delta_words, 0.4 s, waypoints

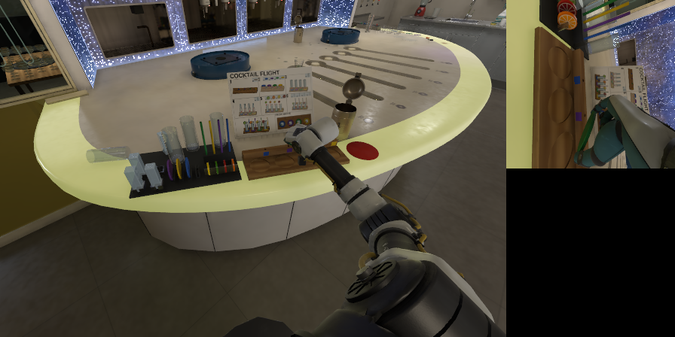R 180 507 695, 33 81 49, -80 -4 59, 51, tips 15 2 125, 15 91 126, 6 45 63, -10 43 56, -22 42 51. Base. Head -35 41. Camera 595, 0 67 74, 100 0 0

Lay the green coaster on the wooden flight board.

R right 56 down 23 away 14 tipaway 4 ccw 3 tipright 5 close 15t500512500i501488501m500500500r500500500l501499501 B500500500 E501500
